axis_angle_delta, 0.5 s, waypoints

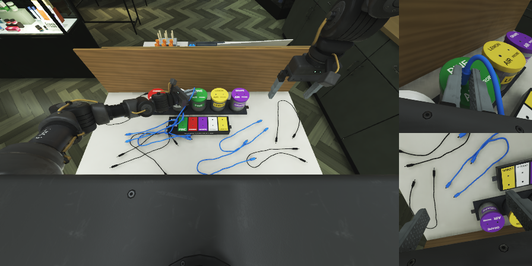R 431 -301 372, 0 0 -100, 0 100 0, 110. L 658 35 150, 62 -73 -31, -77 -64 -2, 12. Base. Head 0 63. Camera 113 0 709, 46 0 -89, 0 -100 0

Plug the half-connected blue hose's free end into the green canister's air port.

right position: 0.0 0.0 0.0
left position: -0.1 0.1 -1.0; rotation: -0.16 -0.87 0.47 1.3; gripper: 0.0
base: 0.0 0.0 0.0
